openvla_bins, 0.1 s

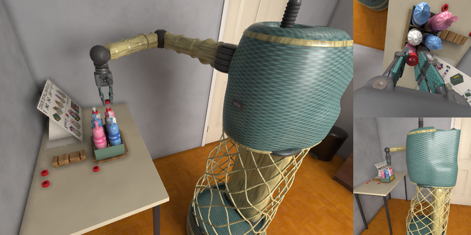R -371 -97 971, -6 84 54, -91 17 -37, 25. Base. Camera 737, 5 -84 -54

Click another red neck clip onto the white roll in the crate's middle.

130 131 124 128 128 128 35 128 128 128
